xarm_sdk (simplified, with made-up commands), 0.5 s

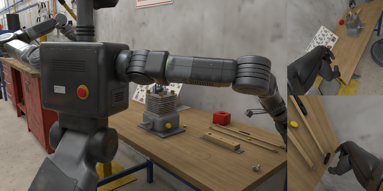R 404 -710 802, -6 -41 -91, 98 -18 2, 39, tips 15 10 124, 15 84 126, 6 44 74, -10 40 66, -21 39 59. L 411 361 1115, 0 1 -100, -50 87 1, 12, tips 17 -28 106, 17 -67 108, 6 -43 74, -10 -40 66, -21 -39 59. Base. Camera -688 -572 1233, 87 42 -24, 43 -90 -1
right.set_servo_cartesian([404.2, -709.8, 802.0, 178.8, 24.6, 79.2])
right.set_gripper_position(348)
right.move_thumb(15.4, 9.6, 124.4)
right.move_index(15.1, 84.3, 125.5)
right.move_middle(6.1, 43.6, 74.5)
right.move_ring(-10.0, 40.2, 65.9)
right.move_little(-21.5, 39.2, 59.4)
left.set_servo_cartesian([411.0, 360.7, 1114.6, 179.7, 0.0, -150.1])
left.set_gripper_position(108)
left.move_thumb(17.2, -27.7, 106.1)
left.move_index(17.2, -66.8, 108.0)
left.move_middle(6.3, -43.0, 73.7)
left.move_ring(-10.1, -40.1, 66.0)
left.move_little(-21.3, -39.3, 59.2)
base.move(0.0, 0.0, 0.0)

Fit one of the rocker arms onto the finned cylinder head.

right.set_servo_cartesian([406.5, -707.8, 775.1, 178.7, 25.1, 79.8])
right.set_gripper_position(350)
right.move_thumb(15.4, 9.3, 124.4)
right.move_index(15.1, 84.2, 125.2)
right.move_middle(6.1, 43.6, 74.6)
right.move_ring(-9.7, 40.4, 65.5)
right.move_little(-21.5, 39.8, 59.0)
left.set_servo_cartesian([411.1, 360.5, 1114.5, 179.7, 0.0, -150.1])
left.set_gripper_position(109)
left.move_thumb(17.1, -27.6, 106.1)
left.move_index(17.5, -66.1, 107.9)
left.move_middle(6.3, -43.4, 73.4)
left.move_ring(-10.2, -40.6, 65.3)
left.move_little(-21.3, -39.7, 58.9)
